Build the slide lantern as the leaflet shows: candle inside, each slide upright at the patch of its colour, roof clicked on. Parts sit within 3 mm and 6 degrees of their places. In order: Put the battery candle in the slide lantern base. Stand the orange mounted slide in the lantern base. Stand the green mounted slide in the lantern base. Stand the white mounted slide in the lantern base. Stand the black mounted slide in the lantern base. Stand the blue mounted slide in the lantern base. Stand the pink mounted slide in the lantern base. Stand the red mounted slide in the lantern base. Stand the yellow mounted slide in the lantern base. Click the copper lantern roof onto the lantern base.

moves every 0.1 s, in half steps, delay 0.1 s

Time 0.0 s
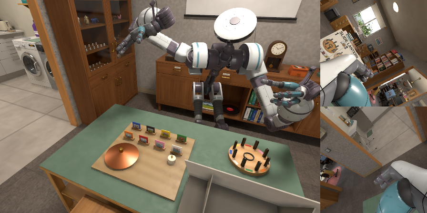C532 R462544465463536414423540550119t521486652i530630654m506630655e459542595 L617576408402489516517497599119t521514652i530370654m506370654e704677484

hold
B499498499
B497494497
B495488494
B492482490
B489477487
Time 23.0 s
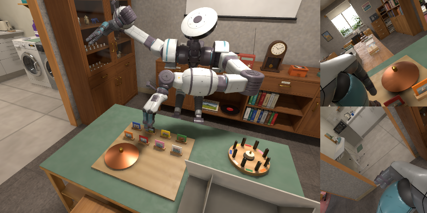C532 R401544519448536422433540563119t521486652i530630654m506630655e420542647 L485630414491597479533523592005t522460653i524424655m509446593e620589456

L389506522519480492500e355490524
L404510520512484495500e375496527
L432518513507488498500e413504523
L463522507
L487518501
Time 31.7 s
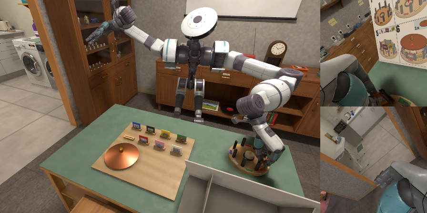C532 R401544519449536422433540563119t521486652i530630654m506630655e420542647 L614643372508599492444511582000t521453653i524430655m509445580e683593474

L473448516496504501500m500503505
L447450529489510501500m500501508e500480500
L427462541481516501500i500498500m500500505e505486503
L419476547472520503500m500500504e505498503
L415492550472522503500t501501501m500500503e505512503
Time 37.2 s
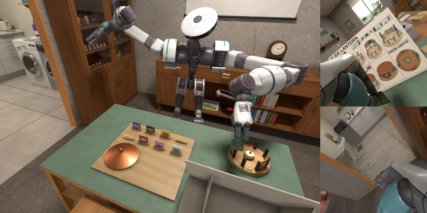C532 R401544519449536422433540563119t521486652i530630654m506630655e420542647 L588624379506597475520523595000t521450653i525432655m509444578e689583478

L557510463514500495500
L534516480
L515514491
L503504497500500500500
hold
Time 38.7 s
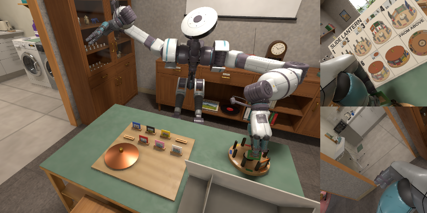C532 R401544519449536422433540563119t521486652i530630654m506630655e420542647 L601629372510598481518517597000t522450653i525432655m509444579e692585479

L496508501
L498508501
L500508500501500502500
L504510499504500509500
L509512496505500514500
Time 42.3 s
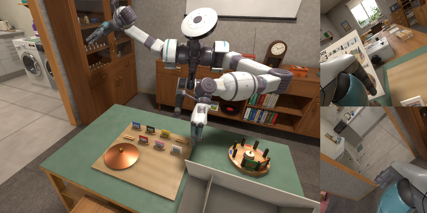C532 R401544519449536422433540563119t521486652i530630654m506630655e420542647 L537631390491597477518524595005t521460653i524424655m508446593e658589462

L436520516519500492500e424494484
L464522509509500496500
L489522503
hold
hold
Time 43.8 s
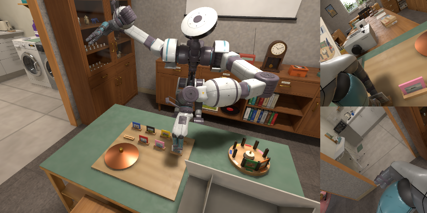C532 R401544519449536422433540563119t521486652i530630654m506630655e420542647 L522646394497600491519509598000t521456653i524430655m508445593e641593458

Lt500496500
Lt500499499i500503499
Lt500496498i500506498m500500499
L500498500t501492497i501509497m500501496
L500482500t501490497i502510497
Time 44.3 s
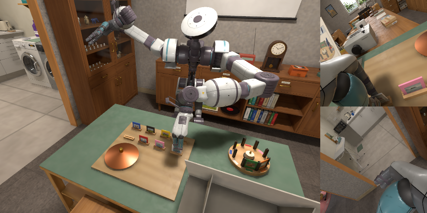C532 R401544519449536422433540563119t521486652i530630654m506630655e420542647 L522646394497600491519509598000t521454653i525434655m508445593e641593458

L500462500m500500496
L506442500498504501500m501500496
L517432498493508502500m501500496e528468505
L536432497484514504500m500500496e559470511
L555440496476518506500m500500496e584482520
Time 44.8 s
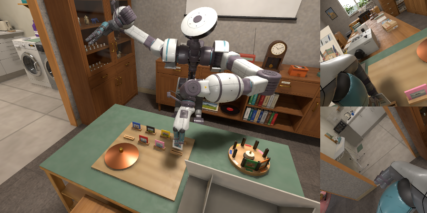C532 R400544519449536422433540563119t521486652i530630654m506630655e420542647 L524636394496599489522511597000t521453653i525435655m509446586e644589458

L572458492472522505500e604498529
L580466488472524503500m500500496e608502537
L590482486480528497500e607502541
L598488482490532489500e604488546
L603494479496534484500m500498498e595482548
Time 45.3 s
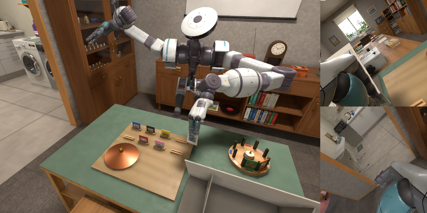C532 R401544519449536422433540562119t521486652i530630654m506630655e420542647 L541624391491595469540532586000t521453653i525435655m509446580e668587466

L603496477498534485500e585486547
L606502480500534485500e579488547
L607500478502534486500e567482544
L604500475510534486500
L597500476518530486500
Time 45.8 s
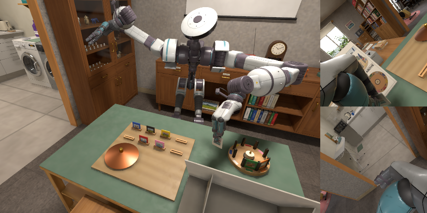C532 R401544519449536422433540562119t521486652i530630654m506630655e420542647 L568623386495595468567527569000t521453653i525435655m509444578e689583477

L590504478521526489500
L582506480519522492500
L560512485511514497500
L537516491506508500500
L516514496
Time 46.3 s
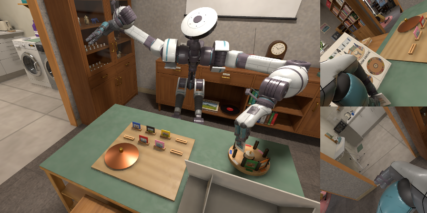C532 R401544519449536422433540563119t521486652i530630654m506630655e420542647 L590625382497598482582513555000t521453653i525435655m509444578e695583482

hold
L498502499501500498500
hold
hold
L500506500497496503500e507494506
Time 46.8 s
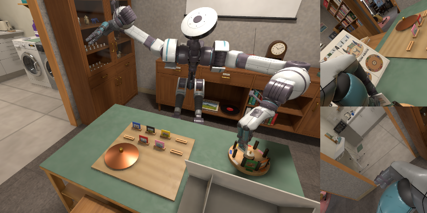C532 R401544519449536422433540563119t521486652i530630654m506630655e420542647 L592627381497599483583512554000t521453653i525435655m509444578e696584482

L501510498497492505500e509500506
L500514500e505504503
L498514501
L498512501
L499510504t502491498
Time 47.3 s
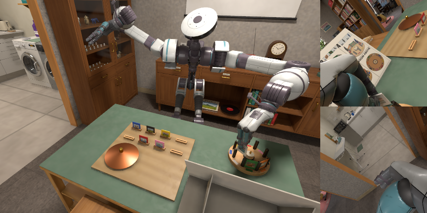C532 R401544519449536422433540563119t521486652i530630654m506630655e420542647 L592629381496598481581514557000t521453653i525435655m509444578e697584483

L499508504
L499508502
L501512498503500503500
L501512496507500504500
L504516491515500506500
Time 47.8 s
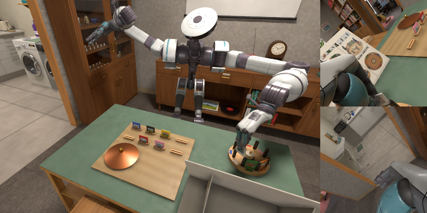C532 R401544519449536422433540563119t521486652i530630654m506630655e420542647 L591631381495598482581514557000t522453653i525435655m509444578e697586483

L505522489519500507500
L504534491515500506500
L502540494507498504500
L501540498e497510497
L500532500
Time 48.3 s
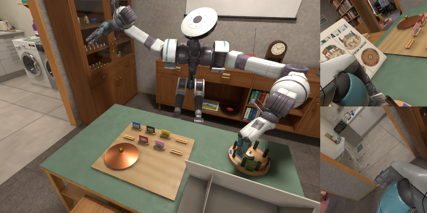C532 R401544519449536422433540563119t521486652i530630654m506630655e420542647 L592639380491599493580512559000t522453653i525435655m509444578e695590481

L500518500
hold
L500500500
hold
Lt502493498i501507498
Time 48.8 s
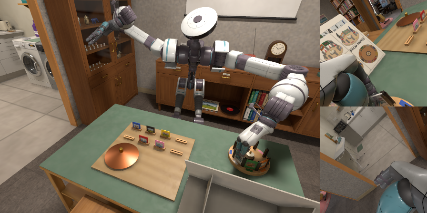C532 R401544519449536422433540563119t521486652i530630654m506630655e420542647 L592643380490599493580512559000t522453653i525435655m509444578e695591481

L500502500t500498499i500502499
L500504500t500501500i500499500
hold
Lt501500500
L500500500i500497501
L500496500t500502499i499494500
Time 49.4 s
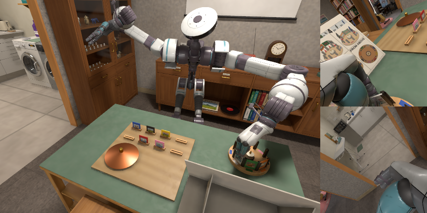C532 R401544519449536422433540563119t521486652i530630654m506630655e420542647 L592643380490599493580512559000t521455654i526435655m509444578e695591481

L500476500t500506499i498485500m500501504
L495456503t500509500i498485498m500502509
L471444517498496501500t500505500i499491498m500502509
L440450532493492502500t500501500i499498499m500502506e498468499
L416464546484486504500t500498500i500502501m500501504
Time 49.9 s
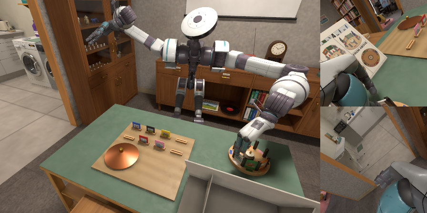C532 R401544519449536422433540563119t521486652i530630654m506630655e420542647 L590636381490599493579512560009t521463653i524421654m509446586e695589481

L403478553476484506500m500500503
L398492558475482510500m500500503
L398498558478480513500m500499502
L397500556486478513500m500499502e465516474
L398500552495478511500e449516464
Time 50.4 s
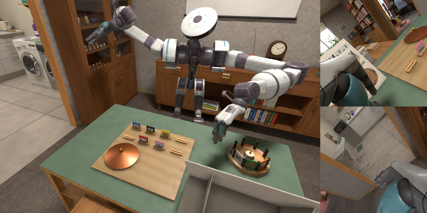C532 R401544519449536422433540563119t521486652i530630654m506630655e420542647 L566630393486596474568528567005t521461653i524423655m509447591e692586480

L396498551502476509500e433514456
L396502551504476507500e423518453
L396498551504476509500e411514452
L398500550504476507500e405512452
L398502552504476507500e396512454
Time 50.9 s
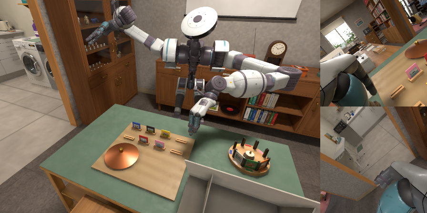C532 R401544519449536422433540563119t521486652i530630654m506630655e420541647 L539630406483594471550533580006t521461653i524423655m509446592e675590469

L396498551506476508500e387508458
L394500549512476503500e374498461
L395500547518478496500e365490464
L394502549521480489500e352482472
L395502547524480486500e352478480
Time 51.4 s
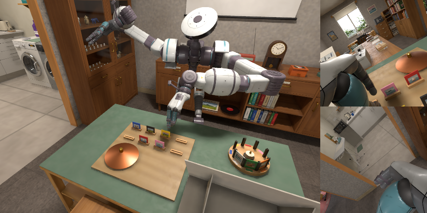C532 R401544519448536422433540563119t521486652i530630654m506630655e420542647 L513630419485596476531527591006t521461653i524423655m509446592e646591459

L400506544521484485500e358480490
L413514539516486488500e379492497
L441520528508490492500e419500501
L469522515
L490516506
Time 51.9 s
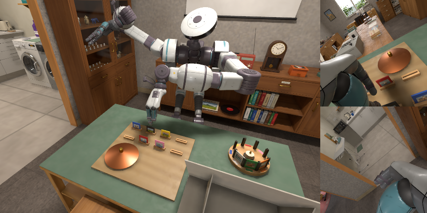C532 R400544519449536422433540563119t521486652i530630654m506630655e420542647 L490633430497600491520509598006t521461653i524423655m509446592e614588456

hold
hold
hold
L498516499
L496530499
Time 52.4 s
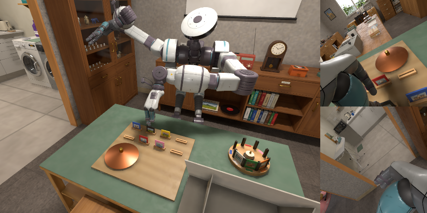C532 R401544519449536422433540563119t521486652i530630654m506630655e420542647 L489635431497600491519509598006t521461653i524423655m509446592e612589456

L498542499
L498540499t500499500i500503500
L500536500t500496500i500506500e502514501
L499526502t500496500
L502514501t500496500i501506500
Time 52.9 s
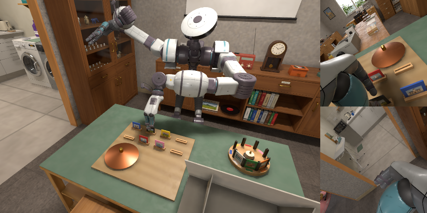C532 R401544519449536422433540563119t521486652i530630654m506630655e420542647 L488644431497600491519509598003t521460653i524426655m509446592e611594456

Lt500496500i501506500
Lt500496500i501506500
Lt500496500
Lt500496500
Lt500498499i500505498
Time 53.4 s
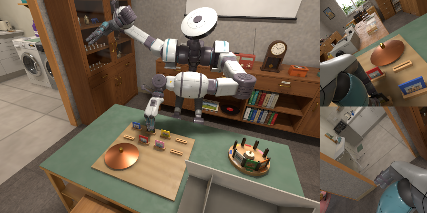C532 R401544519449536422433540563119t521486652i530630654m506630655e420542647 L489646431497600491519509598000t522454653i525433656m509446592e612595456

L500496500t500495498i501508497m500500497
L500482500t501492497i502511496m500501496
L500460500t501491497
L509438496500504500500m500500496e511466499
L523426492498510501500m500500496e538458498
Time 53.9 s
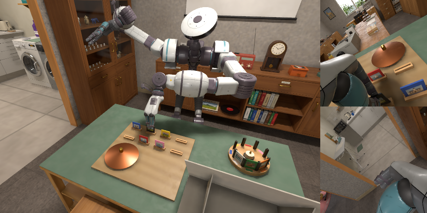C532 R401544519449536422433540563119t521486652i530630654m506630655e420542647 L489642431497600491519509598000t522453653i525435655m509447589e612593456

L552424483493518504500i501509497m500500496e579464498
L581434476486524507500m500500496e617478502
L602454467481528509500e646492509
L609472464479532509500m500500496e658504519
L611488463478534505500e658512529
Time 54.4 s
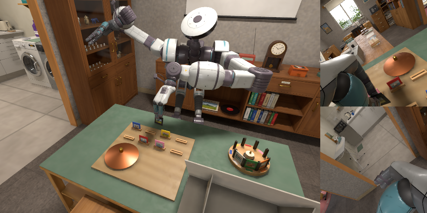C532 R401544519449536422433540562119t521486652i530630654m506630655e419542647 L503625426491598482534520592000t521453653i525435655m509446583e633585457

L611496463480534499500e653512538
L611500463485536494500m500498498e643508546
L612502461490538491500e629496552
L610502461493538488500e614490553
L608502460495538488500e600484553
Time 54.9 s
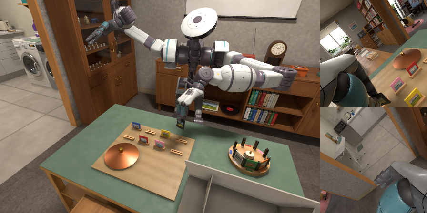C532 R401544519449536422433540562119t521486652i530630654m506630655e420542647 L531623416486594470561532573000t521453653i525435655m509445579e670587466

L606506460497538487500e590484552
L604498457495538488500e578482551
L606500460495538488500e568486549
L605502461497540489500
L606500460497540489500
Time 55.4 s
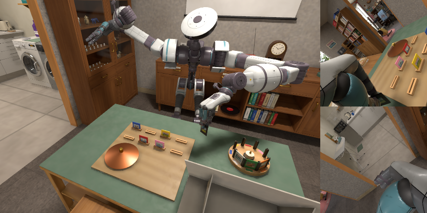C532 R401544519449536422433540562119t521486652i530630654m506630655e420542647 L558623406487594469585527546000t521453653i525435655m509444579e692583480

L608502458497538487500
L611502457499538487500e529516524
L611502455503538488500e517514515
L614502453507538489500e502516501
L612500453513536489500e490514491
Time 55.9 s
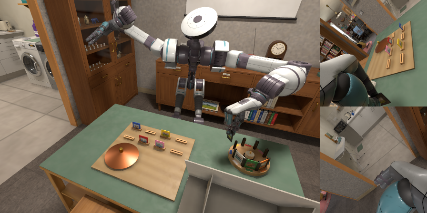C532 R401544519449536422433540562119t521486652i530630654m506630655e419542647 L586623396487595471597518515000t521453653i525435655m509444579e702586487

L611502455517534492500e478510480
L609502454517532492500e468504473
L604506457516528494500e464500470
L593508462513524497500e464498470
L567516472507516498500
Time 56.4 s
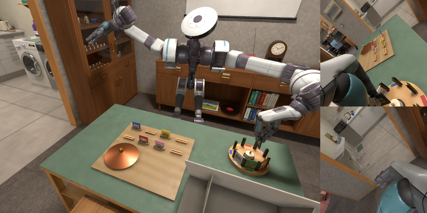C532 R401544519449536422433540563119t521486652i530630654m506630655e420542647 L614623385486598485598512487000t521453653i525435655m509444579e697588483

L540516482503510497500
L518514494
hold
hold
L498500499
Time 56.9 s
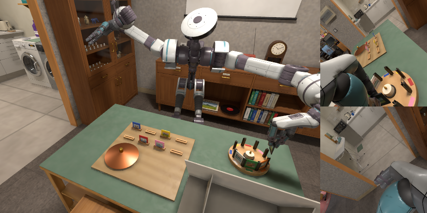C532 R401544519449536422433540563119t521486652i530630654m506630655e420542647 L624627382486598489597512479000t521453653i525435655m509444579e694589481

hold
L497508497500498500500
L495514497
L496518499498498501500
L498514501
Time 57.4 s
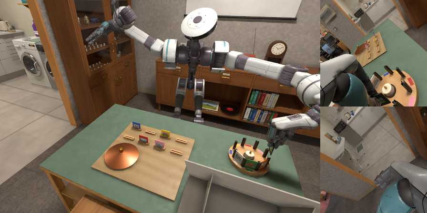C532 R401544519449536422433540563119t521486652i530630654m506630655e420542647 L623628381486598489597512480000t521453653i525435655m509444579e693590480

L501512502
L501508502
L501510502
L501510502
L500512500504500499500
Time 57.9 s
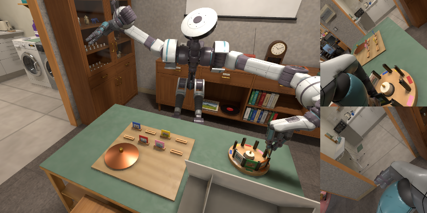C532 R401544519449536422433540563119t521486652i530630654m506630655e420542647 L623631382486598488597512481000t521453653i525435655m509444579e695591481

L499512496509500496500
L496516491516500494500
L495522488519500492500
L494532490514500493500
L497540495507500496500e480508489
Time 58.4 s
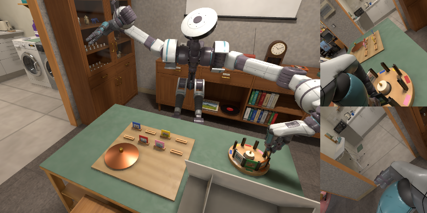C532 R401544519449536422433540563119t521486652i530630654m506630655e420542647 L623635381489599498598511482000t521453653i525435655m509444579e689592477

L501540498e493508496
L500532500
L498522499
hold
hold
